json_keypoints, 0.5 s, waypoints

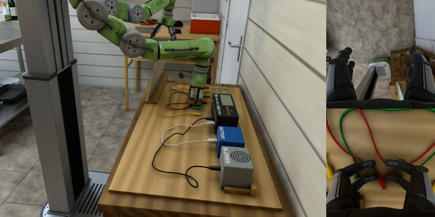R 520 25 12, -10 -1 -99, -6 100 0, 19, tips 18 -17 130, 18 17 131, -18 18 131, -18 -17 130. L 298 612 168, -14 13 -98, 95 -25 -17, 126, tips 18 74 147, 18 -74 147, -18 -74 147, -18 74 147. Base. Camera 518 -1112 535, -11 89 -44, 99 13 3
{"right": {"points": [532.4, 25.6, 131.1, 521.2, 5.5, 11.8, 518.9, 44.2, 11.8], "thumb": [18.2, -17.5, 130.4], "index": [18.4, 17.3, 130.7], "middle": [-18.4, 17.9, 130.6], "ring": [-18.4, -17.3, 130.5]}, "left": {"points": [314.1, 596.2, 285.4, 367.5, 594.0, 155.5, 228.2, 630.7, 179.8], "thumb": [18.4, 74.0, 146.6], "index": [18.4, -74.1, 146.5], "middle": [-18.4, -74.1, 146.5], "ring": [-18.4, 74.0, 146.5]}, "base": [0.0, 0.0, 0.000]}

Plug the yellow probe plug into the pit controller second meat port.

{"right": {"points": [533.6, 22.5, 150.1, 522.5, 2.6, 30.8, 520.2, 40.9, 30.8], "thumb": [18.2, -17.4, 130.4], "index": [18.4, 17.4, 130.7], "middle": [-18.4, 18.3, 130.5], "ring": [-18.4, -17.0, 130.6]}}
